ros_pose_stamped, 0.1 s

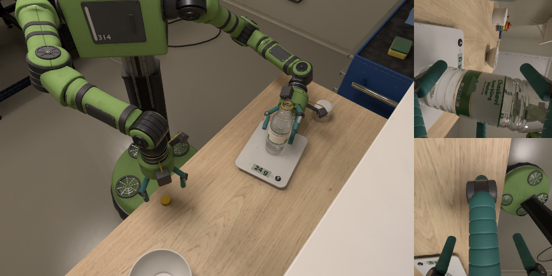R 521 110 102, 0 0 -100, -18 -98 0, 102. L 380 468 102, 87 -42 -26, 42 35 84, 102. Camera 937 197 839, -61 5 -79, 7 100 0
right_pose: {position: {x: 0.5210, y: 0.1097, z: 0.1017}, orientation: {x: -0.996, y: 0.090, z: -0.001, w: 0.000}}
right_gripper: {position: 0.1020}
left_pose: {position: {x: 0.3798, y: 0.4684, z: 0.1019}, orientation: {x: 0.542, y: 0.580, z: 0.178, w: 0.581}}
left_gripper: {position: 0.1020}

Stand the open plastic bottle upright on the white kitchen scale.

right_pose: {position: {x: 0.5206, y: 0.1096, z: 0.1018}, orientation: {x: -0.996, y: 0.091, z: -0.001, w: 0.000}}
left_pose: {position: {x: 0.3525, y: 0.4825, z: 0.1145}, orientation: {x: 0.541, y: 0.580, z: 0.178, w: 0.582}}
